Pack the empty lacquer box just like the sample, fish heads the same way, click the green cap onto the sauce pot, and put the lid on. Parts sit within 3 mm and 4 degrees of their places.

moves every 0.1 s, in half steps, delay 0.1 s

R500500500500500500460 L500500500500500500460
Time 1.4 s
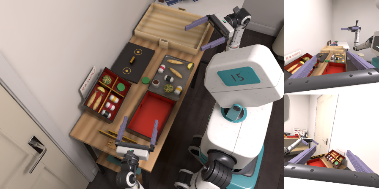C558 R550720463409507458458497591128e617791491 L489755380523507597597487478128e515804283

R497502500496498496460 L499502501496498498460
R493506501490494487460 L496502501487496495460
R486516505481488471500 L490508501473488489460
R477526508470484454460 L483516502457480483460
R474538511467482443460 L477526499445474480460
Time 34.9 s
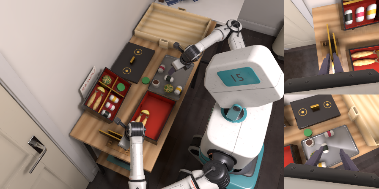C558 R537799477479593531583500556069e609748502 L462812375469594516546500589015e489771293

L500500500500500500485
hold
hold
hold
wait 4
L500486500
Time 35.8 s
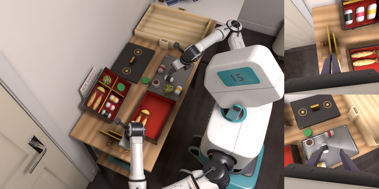C558 R537799477479593531583500556069e609748502 L462812375469594516546500589005e489771293

L500472500
L500458500
L501450501500498500500
L508456509500490500500e488470522
L518468519500478500500e485462534
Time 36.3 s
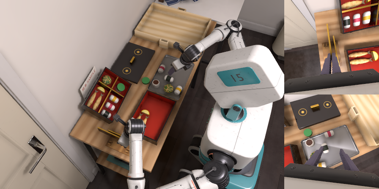C558 R537799477479593531583500556069e609748502 L463802376469594516545499589005e487768295

L537478536500458500500e479450559
L555482552499440499500e477436591
L562484559499428499500e483424613
L564486561500424500500e499416620
R500500500 L567490561501424499500e513412615
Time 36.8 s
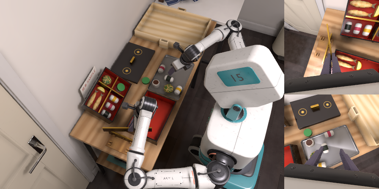C558 R537799477479593531583500556069e609748502 L475797388466594498496501600005e482753315

L568492562501424499500e527414612
L568496562501424499500e541420610
L571498562501426501500e554424603
L571500562503428500500e561436596
L565502559503432500500e563452583
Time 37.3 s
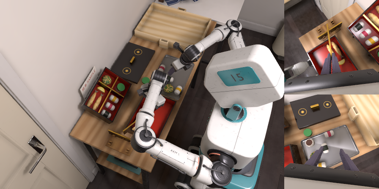C558 R537800477479593531583500556069e609748502 L494796405475594476432501573005e491730346

L547506544503448500500e550470561
L529510528503468500500e533482535
L514514512501486499500e518490516
L503516503e507496507
L500510500
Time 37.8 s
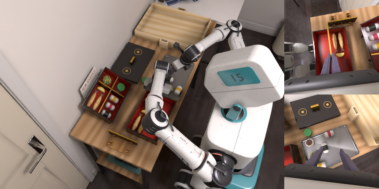C558 R537799477479593531583500556069e609748502 L503798414485594469411500545005e503722361

hold
L500500500500500500500
hold
hold
L500498503504500499500
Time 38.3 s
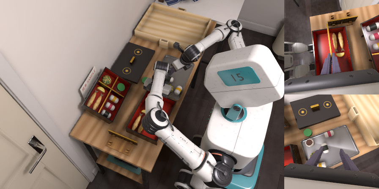C558 R537799477479593531583500556069e609747502 L503799414485594470411500545005e503722361

L498496504506500497500
L498502504
L500510503501500499500
L499512499
L497510494
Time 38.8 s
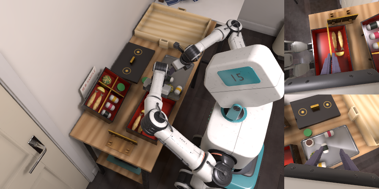C558 R537799477479593531583500556069e610747502 L503800415486595472411500545005e502722360

L499512496497500503500
L500520500494500503500
L501530501494500503500
L501536501
L501536501499500501500
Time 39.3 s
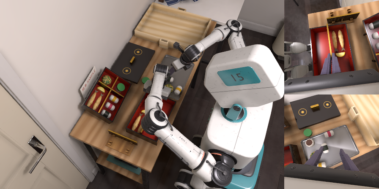C558 R537799477479593531583500556069e610747502 L503806414485594469411500545005e502725362

L501534501
L500524500
L500514500
hold
hold
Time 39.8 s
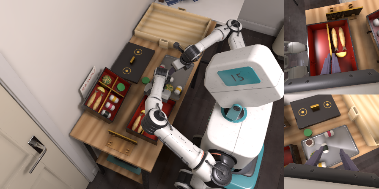C558 R537799477479593531583500556069e609747502 L503812414484594469411500545005e502729364

hold
L500504500500500500513
hold
hold
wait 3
L500490500
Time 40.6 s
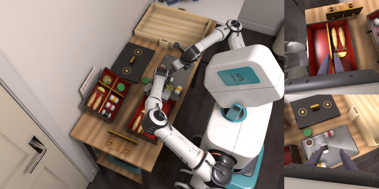C558 R537800477479593531583500556069e610748502 L503813414484594469411500545018e502729364

L500474500
L500458500
L500446500
L499446496500504500523
L497460489500514500500
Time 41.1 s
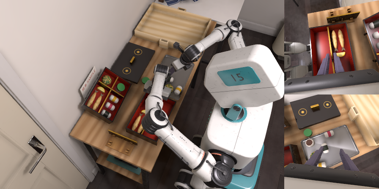C558 R537799477479593531583500556069e609747502 L503804414484594469411500545018e503725363

L495472474500534500500
L492474460500558500500
L491474453500572500500
L491476450500578500500
R489504480 L491478453500580500500
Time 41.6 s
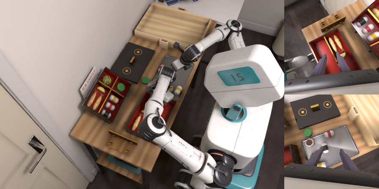C558 R537799477479593530583500556069e610747502 L501796406473594478436499577041e499717350

R470512443 L493480455497578500500
R457522414503498500500e394494485 L492480457497578500500
R454530408 L495482460499580499500
R463524430 L497484462499580499500
R484514466 L498484463499580499500
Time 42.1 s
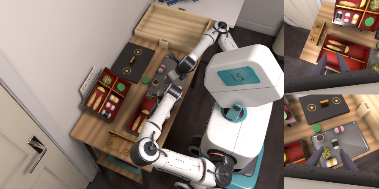C558 R529804461479592532582500557069e590747499 L499790394465594503507499600041e492714325

L501486466500580500500e493526394
L502486468500580500500
L501488469497580500500
L501490469497580500500
L501490472500580500500
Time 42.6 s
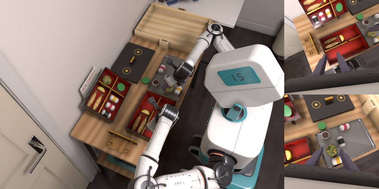C558 R527805457479592531582500557069e585748497 L500786385477594526573500568041e490723297

L501490472500580500500
L502492473499580501500
L503494475499582501500e511526465
L502496476499580501500e506520480
L502496476499578501500e500518492
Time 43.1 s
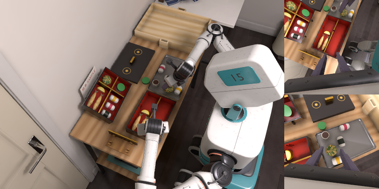C558 R527806457479593531582500557069e585748497 L500783377500594535600500499041e494733280

L500498480499566499500e496512501
L500498486499544499500
L502500493499524501500
L501500499500510503500
hold
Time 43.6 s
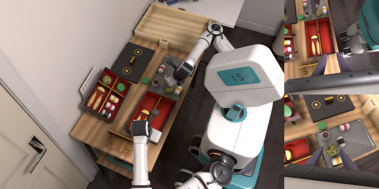C558 R527805457479593531582500557069e585748497 L500783373517594530587500450041e493736280

L499500499500500500500
hold
hold
R500504503500500500497
R498510504
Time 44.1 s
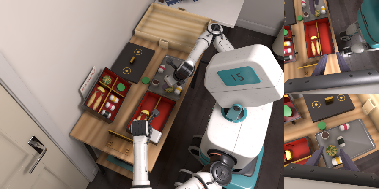C558 R527805457479593531582500557069e585748497 L500783372517594530586500449041e493736279

R498522504
R500532503
R500536500
R500534500
R500524500
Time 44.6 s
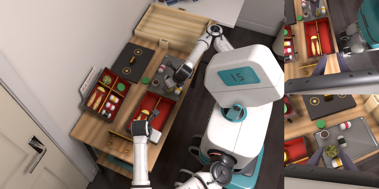C558 R527812458479593531582500557066e585751497 L500783373517594530586500449041e493736279

R500514500499502499484
R500506500
R500500500500500500500
R500486500
R499472499
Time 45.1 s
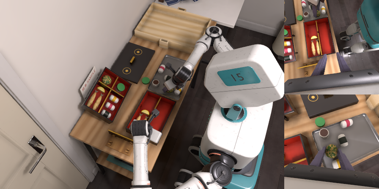C558 R527816458479593531583499556050e585753497 L500783372517594530586500449041e493736280

R488454487
R469442474e458464482
R443444452500502500500e427442462
R421454432e407436443
R410468420500502500500e403442427
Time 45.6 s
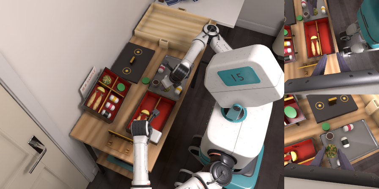C558 R520804452479593531583500556050e576745493 L500783373517594529586500449041e493737280

R413482423
R435496443500502503500
R460506467
R482514487499500501500
R493516496
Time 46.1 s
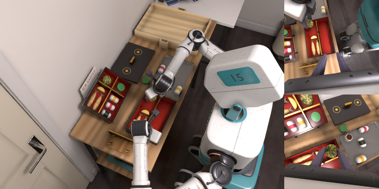C558 R501799435480593532584499554050e556737476 L500783372517594529586500449041e493737280

R499512499
hold
R501500501
hold
hold
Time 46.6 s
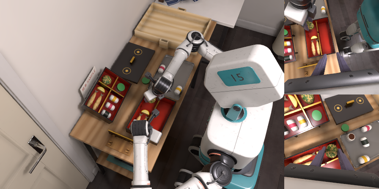C558 R500802434480593531584500554050e555738476 L500783373517594530586500449041e493737280

hold
R500508500
R499520501
R499536501
R500546500
R501546499
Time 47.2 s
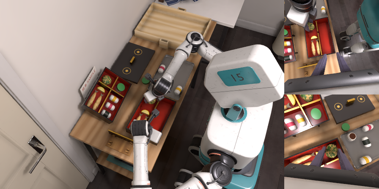C558 R500806435480593531584500554050e555741476 L500783372517594530586500449041e493737280

R500540500
R500528500
R500518500500500500511
hold
hold
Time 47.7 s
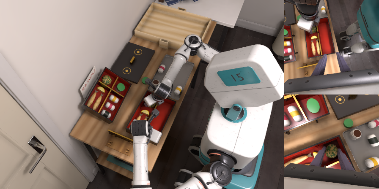C558 R500815434480593531584500554050e555746476 L500783373517594530586500449041e493737280

hold
hold
hold
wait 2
R500480500
R500458500
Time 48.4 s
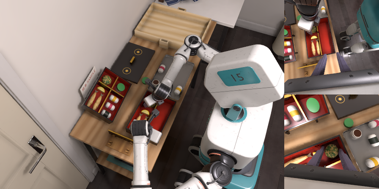C558 R500815434480593531584500554061e555746476 L500783373517594530586500449041e493737280

R500438500
R501432501500500500480 L503500503
R510450516500496500500 L508502514
R520476533500492500500 L516504534
R540490565499488499500 L532510566
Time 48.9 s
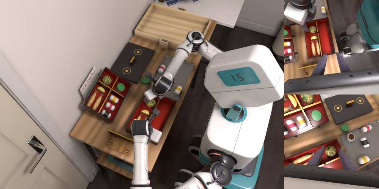C558 R501801436479593531583500555061e557739477 L501783374517594530586500449041e493736281

R557492592499482499500e599498577 L549514594
R567494605499478499500e624502581 L555518610
R570494608499476499500e638508570 L558522613
R571496609500476497500 L557526612501498499500e490484620
R572494611500478497500 L557526614
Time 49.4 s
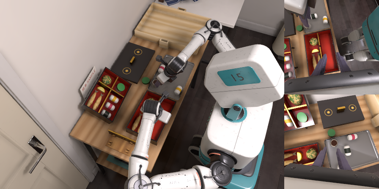C558 R516799459474593526572501569041e585739496 L513787398517594529586500449041e485732306

R570494611499478499500 L557530614
R570498611499478499500 L558534613
R570498608501478499500 L557536614
R566498601501478499500 L557538614
R548498573501484499500 L554540612
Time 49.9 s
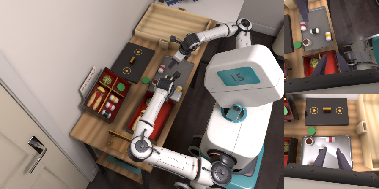C558 R535798489470594519556501583041e625746502 L529796429518594529586499450041e488732341

R529498545501490499500 L550540604
R512500521 L536532576
L522520549
L508508523503498500500
hold
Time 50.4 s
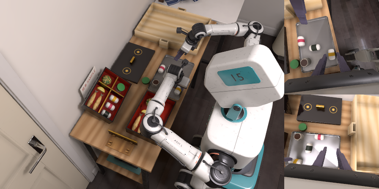C558 R542798501469594517548500588041e636749499 L541805453518594529586499450041e500738364

hold
hold
hold
L499516501
L500534503500502503500
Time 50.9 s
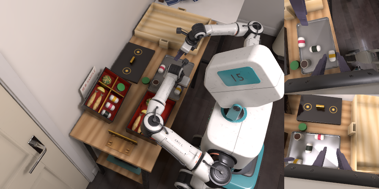C558 R542798501470594517548500588041e636748499 L541805453517594530587500450041e500738364

L501540501
L503538500e500514503
L500528500e499508499
R500500500 L500516500500500500488e499506499
L500508500e500502500
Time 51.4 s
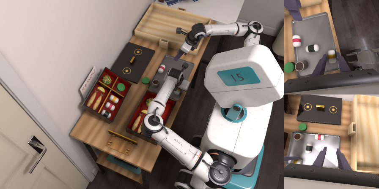C558 R542798501470594517548500588041e636748499 L541814454517594530586501450041e500741365

hold
L500500500
L500500500500500500497
hold
L500496500
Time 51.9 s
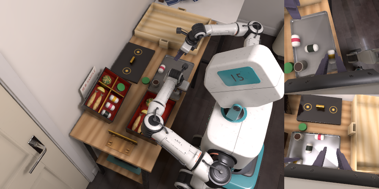C558 R542798501470594517548500588041e636748499 L541815454517594530586501450027e500742365

L500480500
L499462499
L493456490500490500500
L485460478500478500503
L471466458500458500500
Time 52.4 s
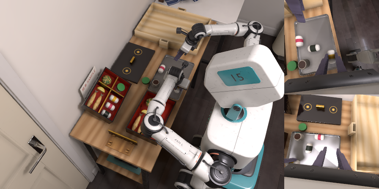C558 R542798501470594517548500588041e636748499 L540809453516594530588501452027e500738364

L456470440500440500500
L449474430499430499500
L448478425499426499497
L448482425500426500500
L448486422500426500500
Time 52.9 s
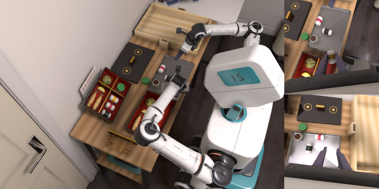C558 R542798501470594517548500588041e636748499 L529801437498594534600500505030e495724349

L448490422499424499508e504454455
L448492422499424499500
L451496422497428500500
L455502427497432500500
L466506447500448500500
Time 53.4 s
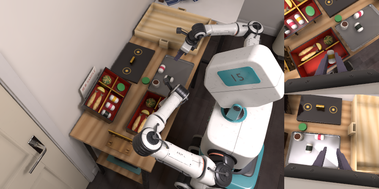C558 R542798501470594517548500588041e636748499 L515798415477594525573500568028e495713336

L480508467500468500500
L490514484497486500500
L499516496
hold
hold
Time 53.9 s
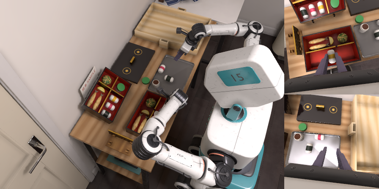C558 R542798501470594517548500588041e636748499 L510801407471594518552500585028e495712334

L500500500
hold
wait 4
L501508501
L501520501
L501536501
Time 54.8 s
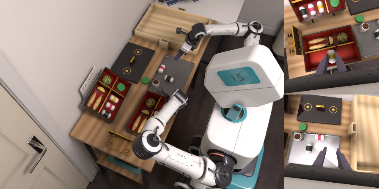C558 R542798501470594517548500588041e636748499 L510802407471594517552500585028e495713334

L500544500e497514517
L501546499e497514517
L500540500
L500528500
L500516500500500500506
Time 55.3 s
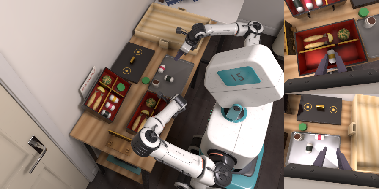C558 R542798501470594517548500588041e636748499 L511813407471594517552501585028e493717338

hold
hold
L500500500
hold
hold
